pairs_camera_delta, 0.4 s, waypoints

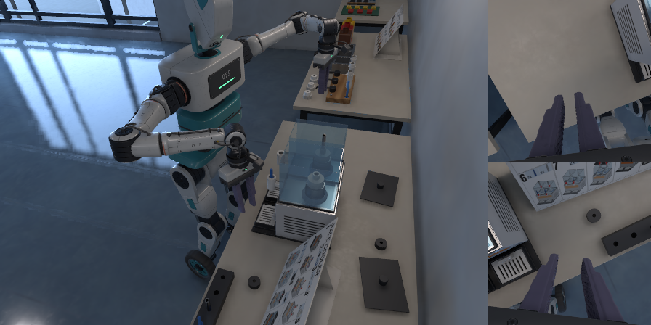R 9 138 1122, 14 83 55, -79 42 -44, 34. L 332 -309 1463, 6 77 63, -56 55 -62, 16. Base. Camera 1809, -6 -77 -63

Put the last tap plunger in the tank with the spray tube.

R: position x=-44 y=+78 z=-43 rotation rx=-2.4 ry=+9.5 rz=+5.9 | L: position x=+0 y=+0 z=+0 rotation rx=+0.1 ry=+0.0 rz=+0.0 | base forward=+0 left=+0 turn_left=+0.0
